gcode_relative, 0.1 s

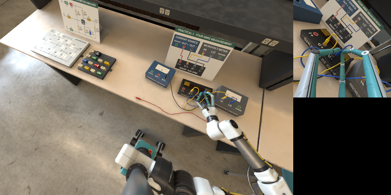R 636 -178 94, 86 37 -35, 45 -87 18, 5, tips 0 -13 198, 3 5 196, -6 5 198. Base. Camera 159 18 849, 32 18 -93, 48 -88 -1

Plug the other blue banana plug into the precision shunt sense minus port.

G91 G1 X0.0 Y0.0 Z0.0 A0.0 B0.0 C0.0 S0.0
